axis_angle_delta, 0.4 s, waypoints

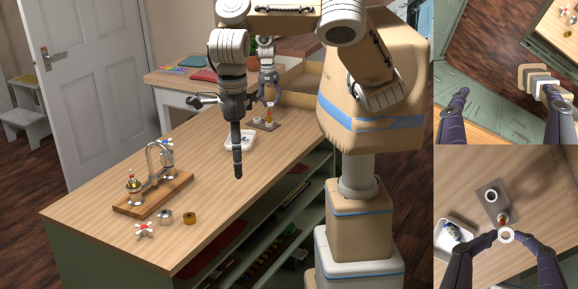R 223 -673 115, 0 0 -100, -95 -31 0, 24, tips 0 -20 146, 0 20 146. L 366 455 483, 2 0 -100, 0 -100 0, 126, tips 0 75 146, 0 -74 147. Base. Camera 350 1447 1015, 5 -89 -45, -99 -1 -10

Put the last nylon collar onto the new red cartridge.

right position: 0.8 -0.1 -2.1; gripper: 0.9; thumb: 0.0 1.1 -0.3; index: 0.0 -1.6 -0.5
left position: 0.0 0.0 0.0; rotation: -0.87 0.48 0.05 0.1
base: 0.0 0.0 0.0
